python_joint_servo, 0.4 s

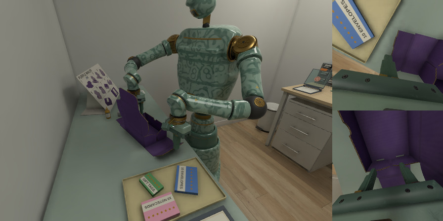R joints 73 29 -82 93 102 -106 6, 481 -121 878, 0 0 -100, 100 0 0, 62. L joints 50 36 -54 98 90 -120 87, 487 219 859, 8 5 -100, -1 -100 -5, 0. Torso joints 343. Base. Camera 865 596 1314, -58 -67 -46, -76 65 -1
right.servo_j([1.270, 0.499, -1.428, 1.617, 1.787, -1.847, 0.110])
right.gripper.move(0.062)
left.servo_j([0.876, 0.620, -0.937, 1.707, 1.574, -2.103, 1.523])
left.gripper.move(0.000)
torso.move(0.343)
base.move(0.000, 0.000, 0.000)

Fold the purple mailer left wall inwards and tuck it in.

right.servo_j([1.256, 0.497, -1.430, 1.611, 1.765, -1.833, 0.102])
right.gripper.move(0.063)
left.servo_j([0.799, 0.619, -0.800, 1.721, 1.619, -1.922, 1.380])
torso.move(0.341)
